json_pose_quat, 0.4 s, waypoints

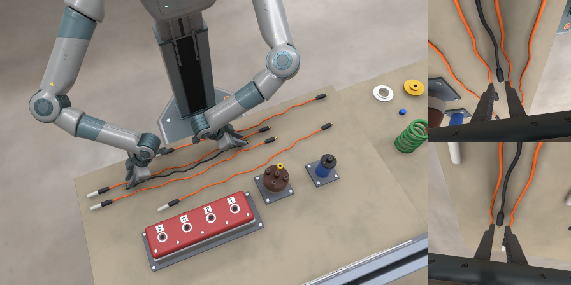R 498 -421 55, 0 -52 -86, 100 0 0, 23. L 498 52 58, 0 57 -82, -100 0 0, 25. Base. Camera 1050 -188 1260, -43 10 -90, 35 93 -7
{"right": {"position": [0.498, -0.421, 0.055], "rotation": [0.189, 0.683, 0.680, -0.190], "gripper": 0.023}, "left": {"position": [0.498, 0.052, 0.058], "rotation": [0.211, -0.675, 0.675, 0.209], "gripper": 0.025}, "base": [0.000, 0.000, 0.000]}

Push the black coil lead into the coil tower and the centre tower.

{"right": {"position": [0.497, -0.426, 0.020], "rotation": [0.189, 0.684, 0.678, -0.191]}, "left": {"position": [0.494, 0.051, 0.026], "rotation": [0.213, -0.674, 0.675, 0.213]}, "base": [0.000, 0.001, 0.001]}
